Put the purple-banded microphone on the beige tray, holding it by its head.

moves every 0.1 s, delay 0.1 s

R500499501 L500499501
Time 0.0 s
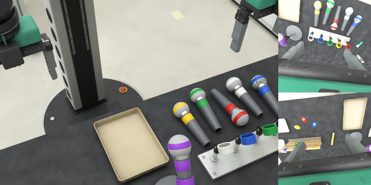C548 R444609352500600501587499550110e354568372 L561607384500600499587501549110e588564474

L495502496
L488505487501501502495
L480509477501503503500
L474513470501503504497
L470515467502503504500
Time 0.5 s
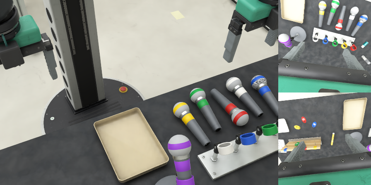C548 R444609352500600501587499550110e354568372 L553611374496600501588503547102e582566463

L469516466502504504496
L470516466501504504500
L470516467501503504497
L470517468501503504500
L470520468502504504497
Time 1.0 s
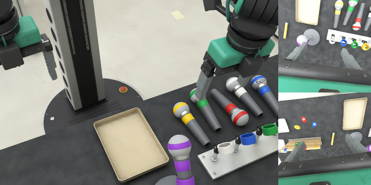C548 R444609352500600501587499550110e354568372 L536621355488599506591509541095e563573443

R500499502 L471522469502504504500
L472524472501503504500
L478523480500502503500
L485522490500502502500
L493514497
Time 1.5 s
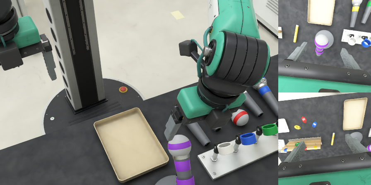C548 R444609352500600501587499550110e354568372 L523634341482598511592513536092e539581430

L498505501500501501497
L500500503500500501497
L500499503
hold
hold
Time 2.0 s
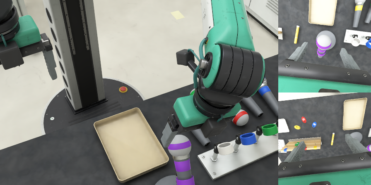C548 R444609352500600501587499550110e354568372 L522636341481597511592514536089e537582429

hold
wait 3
L500498505
L500498506
L501498505
hold
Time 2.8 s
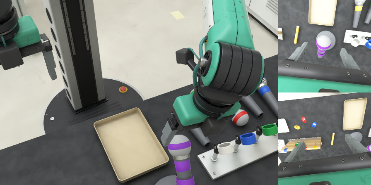C548 R444609352500600501587499550110e354568372 L523635342481597511592514536089e539582430

hold
hold
L497512501500500500495
L495524499500500500489
L494527501
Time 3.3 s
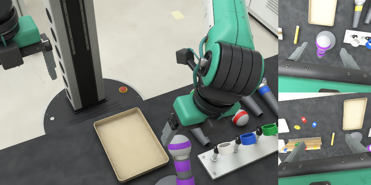C548 R444609353500600501587499550110e354568372 L522639341481597511592514536089e536585429

L495523503499500500487
L497516504
L499510504
L499504504
hold
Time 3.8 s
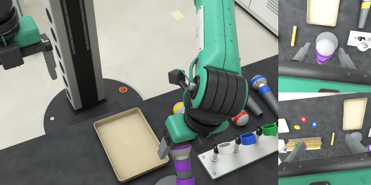C548 R444609353500600501587499550110e354568372 L520649341480598511592515536076e537590429

hold
L500499503500500500460
L500499503500500500460
L500499503500500500460
L500498503500500500490
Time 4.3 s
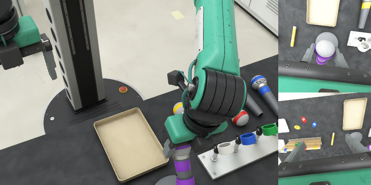C548 R444609352500600501587499550110e354568372 L520649341481598511592514536048e537590429

L500498503500500500490
L500498503500500500490
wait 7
L500498502
hold
hold
L498492508
L497485515
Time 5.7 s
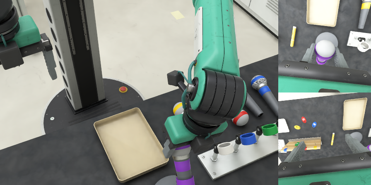C548 R444609352500600501587499550110e354568372 L519648342481598511592514536048e539589430

L495477523
L495472529
Re502500499 L494470531500500500500e530483516
L491474532501499499500
L482492532501499498500
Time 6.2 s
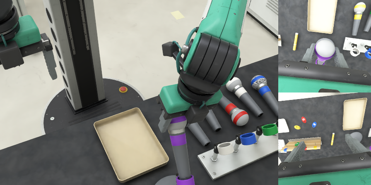C548 R444609353500600501587499550110e354568372 L516635356482598511592513537048e557581439

L475513531501498496500
L472528529502498495500
L472532525502498495500
L474531521502498496500
L477528519501498496500
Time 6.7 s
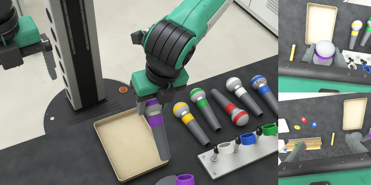C548 R444609352500600501587499550110e354568372 L502648369489599514592504540048e559586440

L484521515500498497500
L488514511500499498500
L494506506
hold
hold
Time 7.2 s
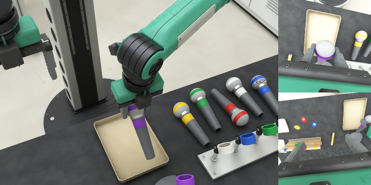C548 R444609352500600501587499550110e354568372 L495657375493599515591500542048e557589439

hold
hold
L501498501
L501499500
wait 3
L494505506
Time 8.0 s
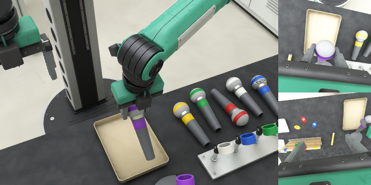C548 R444609352500600501587499550110e354568372 L496657374493599515591500542048e557589439

L487514511
L485524513
L488530512
L493529508499500500500
L497524505497500499500
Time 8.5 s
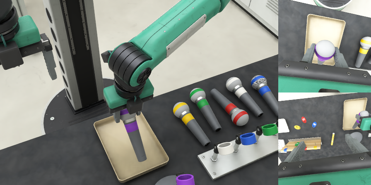C548 R444609352500600501587499550110e354568372 L489669379493599515591500542048e555597439

L498517506493500496500
L498513509488500494500
L497512510485500494500e505495502
L497514510485500493500
L497516508484500493500
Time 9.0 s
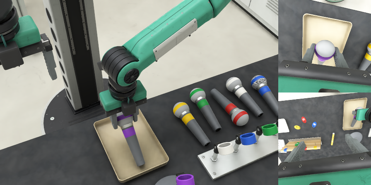C548 R444609353500600501587499550110e354568372 L488679382502600495591500542048e557596440

L497517507484500493500
L498517506484500493500
L499517504485500493500
L499514503487500494500
L499511503489501495500
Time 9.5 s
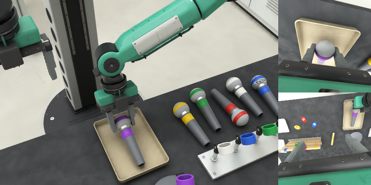C548 R444609352500600501587499550110e354568372 L487690385517592464591500542048e555600438

L500508502492501497500
L501505502495500498500
hold
hold
hold
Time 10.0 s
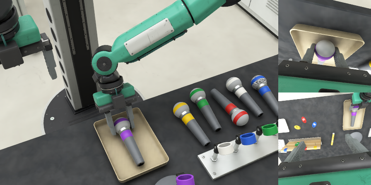C548 R444609353500600501587499550110e354568372 L486692385520588456591500542048e553602438

L500499501500500500500
hold
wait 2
L500498502
hold
hold
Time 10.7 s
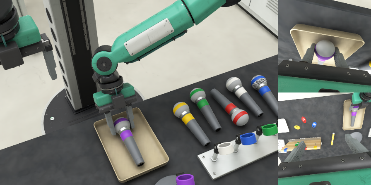C548 R444609352500600501587499550110e354568372 L486692385520588456591500542048e553602438

hold
L501499500500500500520
hold
hold
L500499502
L500498502499500500503
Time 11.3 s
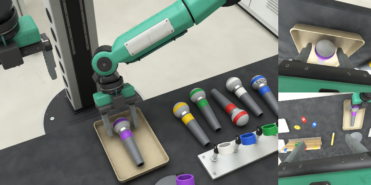C548 R444609352500600501587499550110e354568372 L486692385520588457591500542068e553601438

L500492504
L499484506500500499517
L497473508
L496464509500500500518
L497461510
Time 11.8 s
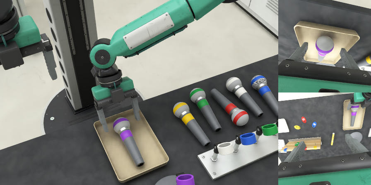C548 R444609352500600501587499550110e354568372 L485683387520588456591500542099e555595438

L496461510500500500504
L497468509
L498477506
L499488503
hold
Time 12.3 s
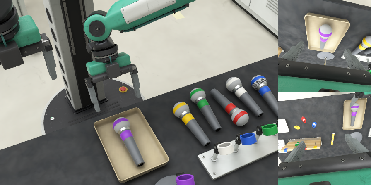C548 R444609352500600501587499550110e354568372 L484667391520588456591500541110e557586438

hold
hold
L500499502
hold
L500500502
hold
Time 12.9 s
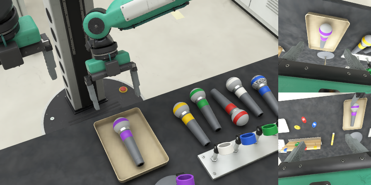C548 R444609352500600501587499550110e354568372 L484667391520588456591500542110e557586438

hold
L501499501
hold
hold
L500499501
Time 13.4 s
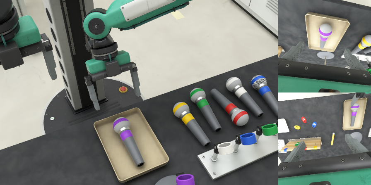C548 R444609352500600501587499550110e354568372 L484667391520588456591500542110e557586438

hold
hold
hold
hold
hold
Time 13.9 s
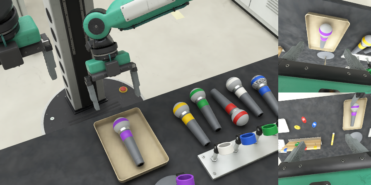C548 R444609352500600501587499550110e354568372 L484667391520588456591500542110e557586438

done
